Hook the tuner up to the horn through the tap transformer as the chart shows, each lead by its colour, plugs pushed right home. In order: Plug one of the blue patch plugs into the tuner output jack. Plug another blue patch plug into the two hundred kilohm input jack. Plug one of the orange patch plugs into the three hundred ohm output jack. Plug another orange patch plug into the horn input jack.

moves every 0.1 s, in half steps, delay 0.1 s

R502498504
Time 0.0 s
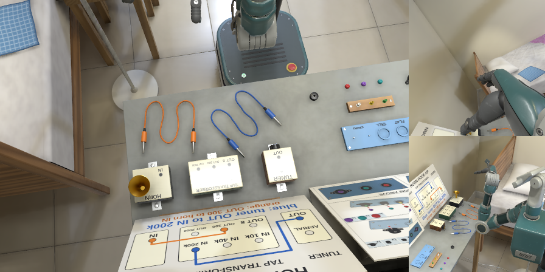C574 R471611336469538413405491531096t515488623i521606624m504606625r487607622l472604602e517679370

Rm500498500
Ri498500500m500481499r500489501l500498501
Ri496500500m500456485r500458494l502476507
Ri495500500m502444462r502436467l506446496
Rm502457456r503448447l507438468
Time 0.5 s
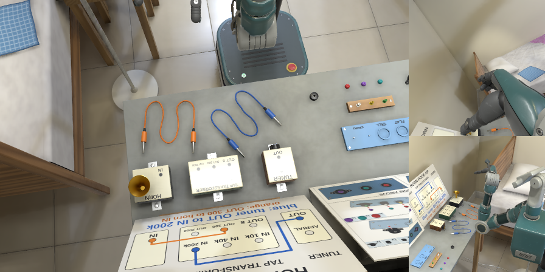C574 R471611336469538413405491531087t515488623i518605624m504574618r487579621l473591608e517679370

Ri498500500m502481468r502476454l504461454
Rm501495486r501496475l502487462
Rm500499493r500500493l500501483
Ri499499500m500500495r500500496
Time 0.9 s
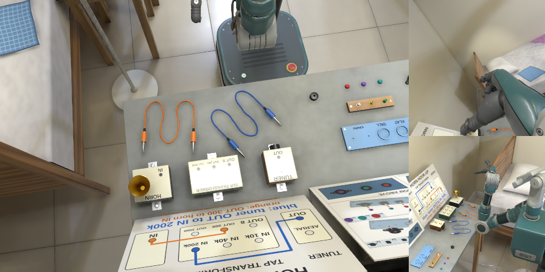C574 R471611336469538413405491531072t515488623i516605624m506544579r490540569l478539563e517679370

R505502496504496505500t500506501i499494501r500500498l501500498
R509506487511488510500t500511501i500489501
R514510478519480518500t500512501i500486499
R519514469524472524500t500511499i500487493
